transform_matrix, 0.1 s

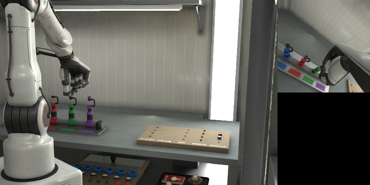R 444 337 150, 0 0 -100, 87 49 1, 0, tips 25 51 155, 26 80 157, 9 64 90, -14 61 81, -31 59 73. Base. Camera -445 -993 472, 69 70 -19, 71 -70 1
matrix: -0.488 0.873 0.004 0.444 0.873 0.487 0.004 0.337 0.001 0.006 -1.000 0.150; gripper: 0.000; thumb: 0.025 0.051 0.155; index: 0.026 0.080 0.157; middle: 0.009 0.064 0.090; ring: -0.014 0.061 0.081; little: -0.031 0.059 0.073
base: 0.000 0.000 0.000

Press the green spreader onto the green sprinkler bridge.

matrix: -0.488 0.873 -0.001 0.443 0.873 0.488 -0.001 0.334 0.000 -0.001 -1.000 0.137; thumb: 0.029 0.080 0.138; index: 0.032 0.054 0.140; middle: 0.009 0.064 0.089; ring: -0.014 0.061 0.079; little: -0.031 0.060 0.073
